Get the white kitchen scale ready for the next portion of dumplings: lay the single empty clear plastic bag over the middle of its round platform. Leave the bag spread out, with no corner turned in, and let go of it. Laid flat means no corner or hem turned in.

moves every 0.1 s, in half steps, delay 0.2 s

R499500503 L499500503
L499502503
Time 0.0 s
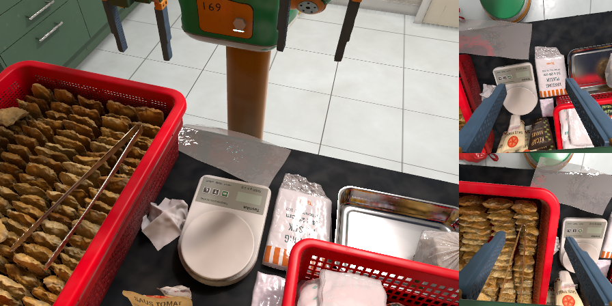C550 R459595389500600501595501469080e445549436 L531583371500600500595500470080e554548409

L497510502502496496500
L494526502504488491500
L491542501506482484500e489516476
L487556501507476481500e489526467
L485570502507470477500e485534462
L483582506503466475500e483540459
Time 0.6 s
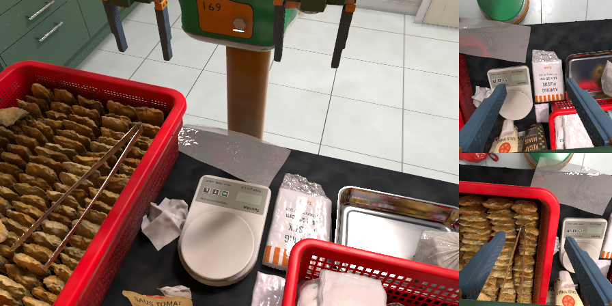C550 R459595389500600501595501469080e445549436 L530588371506600503597495477080e553550407

L479592511499464472500e481548455
L474598514493462474500e481556455
L470602519486462478500e482562457
L465602527480462484500e484570460
L459598533479460492500e485576465
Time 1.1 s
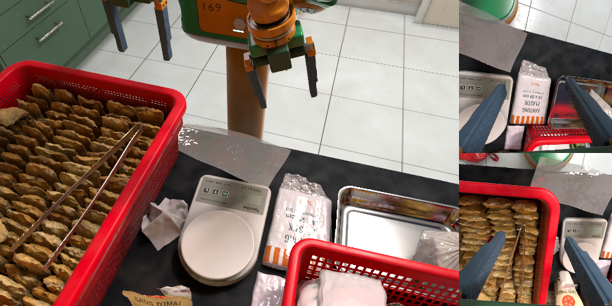C550 R459595389500600501595501469080e446549436 L525610372529595510595471507080e548561396

L454594539476458503500e491582470
L448586545477456512500e493580478
L444576550480456520500e498578485
L443564553483454525500e496576490
Re501502497 L447552550487452527500e501572497
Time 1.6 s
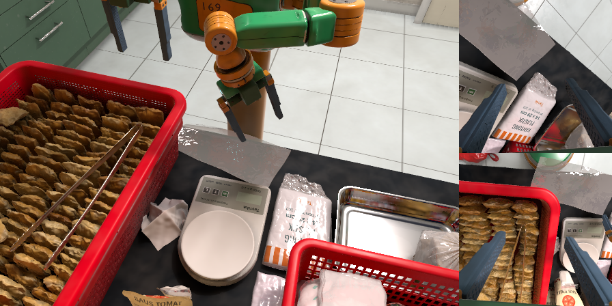C550 R459595389500600501595501469080e446549436 L515634379534594503585468543080e544580388

L450540548492454529500e503564501
L456528542497458528500e505554504
L463518535499464524500e506548506
L472510527500472519500e503534505
L481506519501480513500e505522504
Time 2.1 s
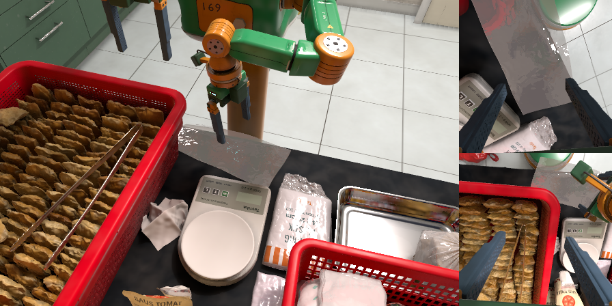C550 R459595389500600501595501469080e446549436 L500649392510599499561494579080e544597387

Le504512502
L498500504
hold
L499500503500500500500
hold
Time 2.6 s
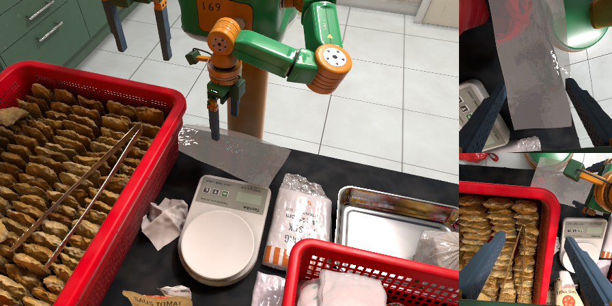C550 R459595389500600501595501469080e445549436 L496650396500600500549500587080e544603388

L500518504500500500470e504498500
L500556504e511512502
L499580503e509526506
L499576503e508534509
L499556503499502503500
L499534503
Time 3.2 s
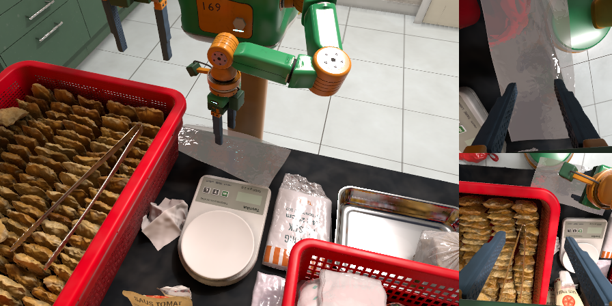C550 R459595389500600501595501469080e446549436 L496661396501600500548499587050e545605388

L501518502
hold
L501502502
hold
hold
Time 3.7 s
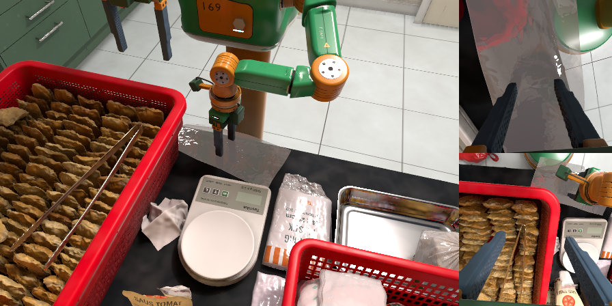C550 R459595389500600501595501469080e446549436 L496669396500600500549500587050e546610390

hold
hold
L500498504
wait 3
L501504502
L501508502
hold
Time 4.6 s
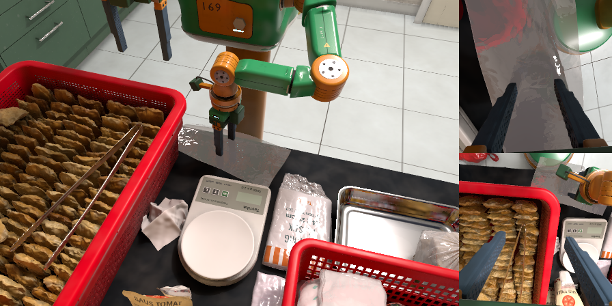C550 R459595389500600501595501469080e446549436 L496669396500600500549500587050e546610390

hold
hold
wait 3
L500502500500500500490
L500502500500500500490
L499502503500500500490
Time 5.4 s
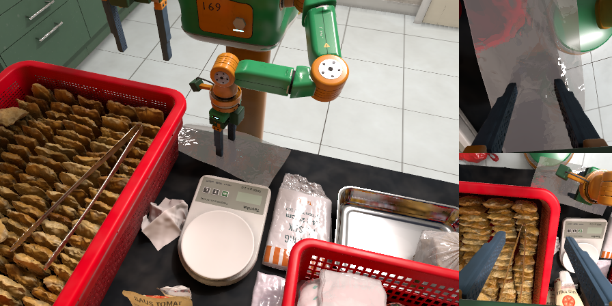C550 R459595389500600501595501469080e446549436 L496670397500600500549500587050e546610390

L499502503500500500490
L501502502500500500490
L501502502500500500490
L501502502500500500490
L501502502500500500490
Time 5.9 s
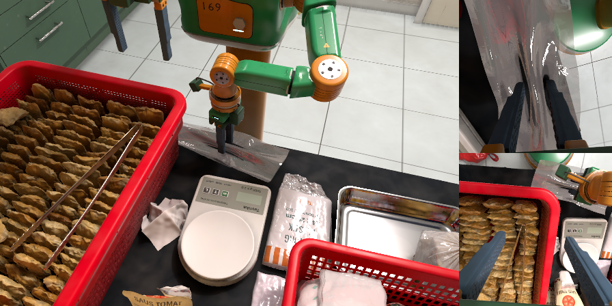C550 R459595389500600501595501469080e446549436 L496670396500600500549500587029e546610390

L501502502500500500491
L501502502500500500495
L501502502500500500495
hold
hold
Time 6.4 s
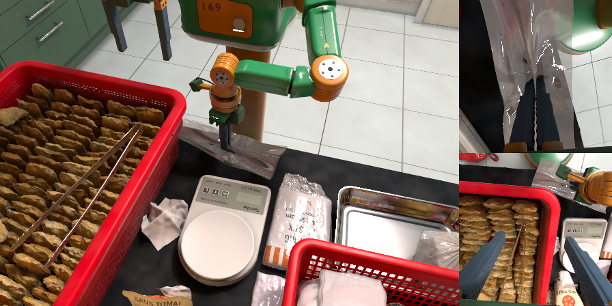C550 R459595389500600501595501469080e446549436 L496670397500600500549500587002e546610390

hold
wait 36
L501498502
L503480501
L506456498498498501500
L511432495494496502500
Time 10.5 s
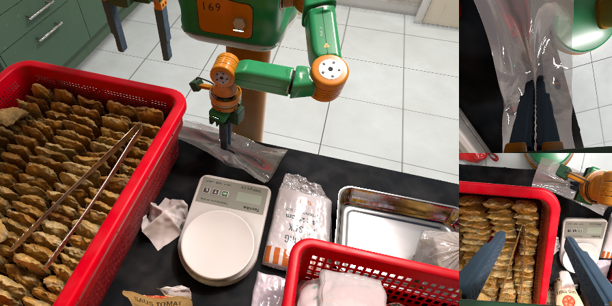C550 R459595389500600501595501469080e446549436 L496669397500600500549500587002e546610390

L517416489489492502500
L522410479488492503500
L526410467488492503500e529434493
L526418448488490503500e529436498
L520430431488490503500e527454502
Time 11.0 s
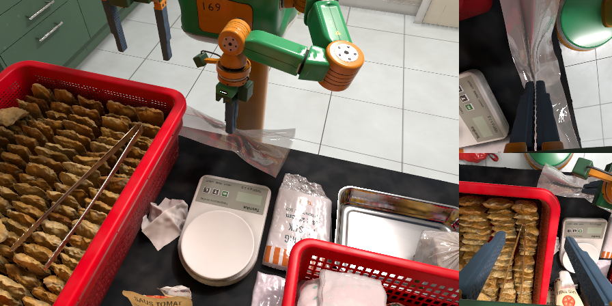C550 R459595389500600501595500469080e446549436 L500650393497600492545508589002e549601388

L513446416489490505500e519470504
L504462405488490503500
L494476397486490504500
L487486397484492505500
L480496397484492505500
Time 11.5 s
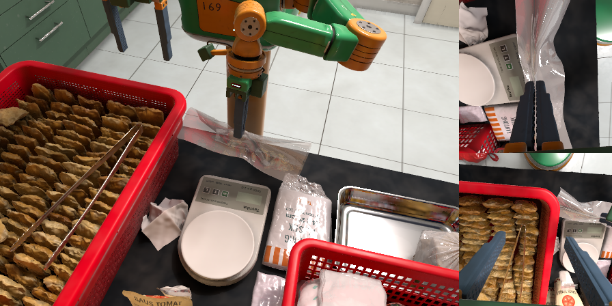C550 R459595389500600501595501469080e446549436 L503635375494599484537517591002e556590388

L475504397483490504500
L473512398482490505500
L469518403483490506500
L472522418483490506500
L477522438484492505500
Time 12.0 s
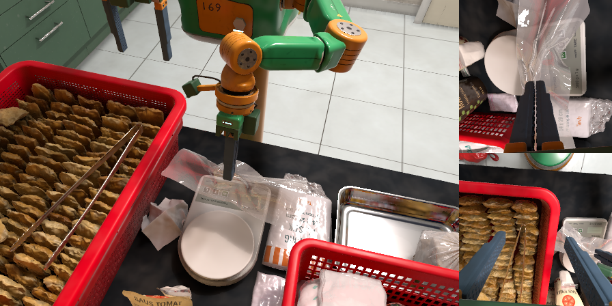C550 R459595389499600501595501469080e446549436 L498636346492596472528529592002e547589387

L489512464488496503500
L497502488
hold
L501500502497500502500
hold
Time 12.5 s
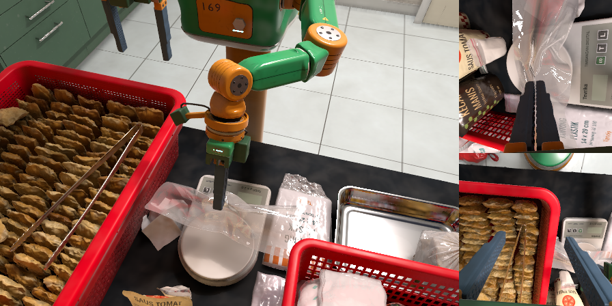C550 R459595389500600501595501469080e446549436 L494639335491593465523536590002e539591387

hold
hold
hold
hold
hold
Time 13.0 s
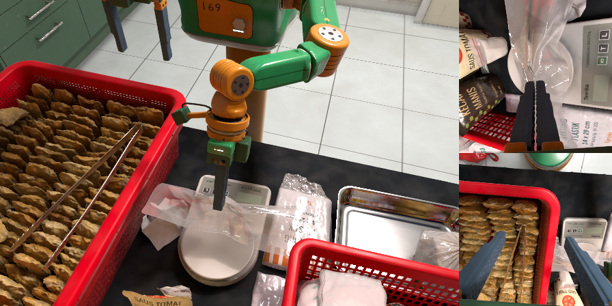C550 R459595389500600501595501469080e445549436 L494639334491593464522538590002e540591386

hold
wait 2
L500526488
L499552472
L498568468
L498568471
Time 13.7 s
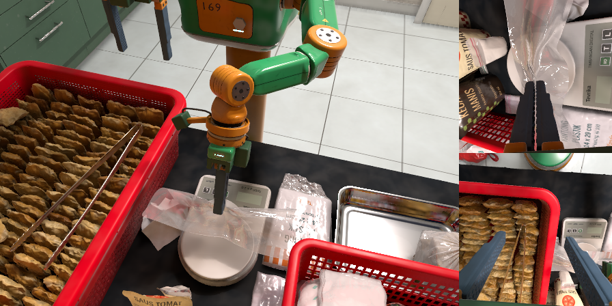C550 R459595389500600501595501469080e446549436 L494643332491593464522537590002e539592387

L496554479
L497536488
L500518496
hold
hold
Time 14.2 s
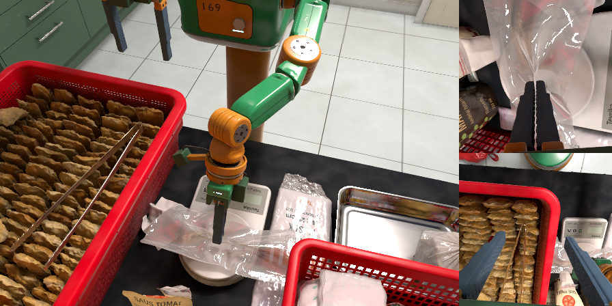C550 R459595389500600501595501469080e446549436 L493657326491593464523537590002e530598388

hold
hold
hold
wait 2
L500492504500500500540
L500486504500500500540
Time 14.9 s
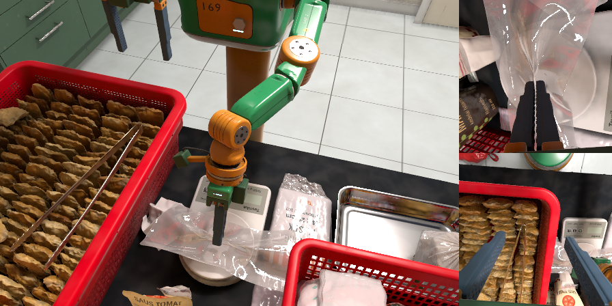C550 R459595389500600501595501469080e445549436 L493657326491593464523538590002e529599389

L500486504500500500527
L502486506500500500513
L504472514
L508454523500500500514
L514434536
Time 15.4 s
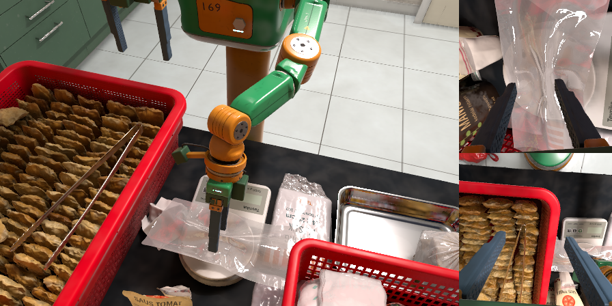C550 R459595389500600501595501469080e446549436 L493654326491593464523537590051e530597388

L519420545500500500515
L526414552
L534414557
L541420561
L544428562
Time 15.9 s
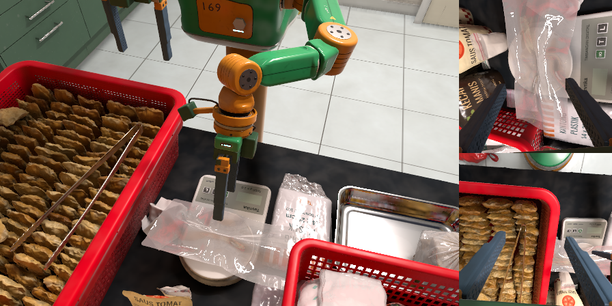C550 R459595389500600501595500469080e445549436 L497637335490592463522538590080e543590386

L543442556
L539460546
L523480528
L508494512
hold
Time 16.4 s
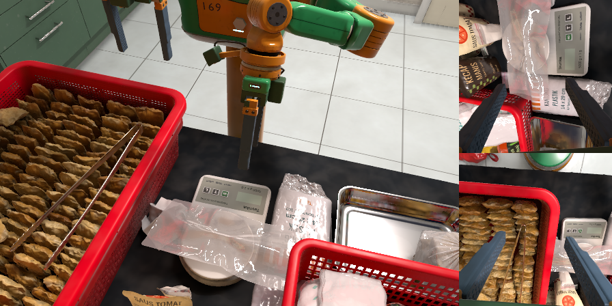C550 R459595389500600501595500469080e445549436 L507620349490592463522539589080e557584389

hold
hold
L500498504
hold
hold
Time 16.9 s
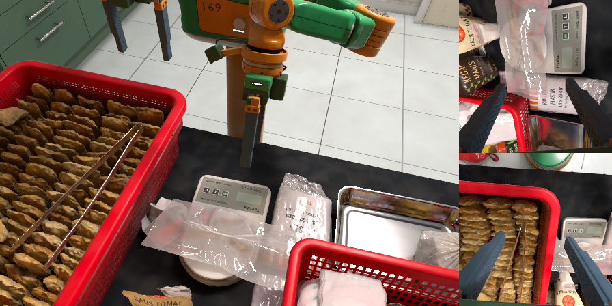C550 R459595389500600501595501469080e446549436 L508620350491593464522537590080e558583389

hold
hold
hold
hold
hold
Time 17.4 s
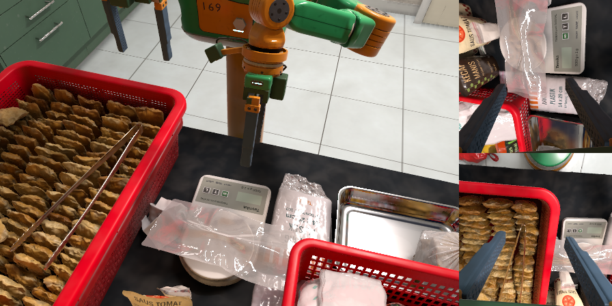C550 R459595389500600501595501469080e446549436 L508620350491593464522537590080e558583389

hold
hold
hold
hold
hold
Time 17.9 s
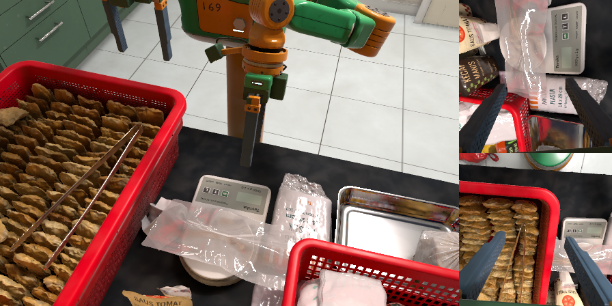C550 R459595389500600501595501469080e446549436 L508620350491593464522537590080e558583389

done
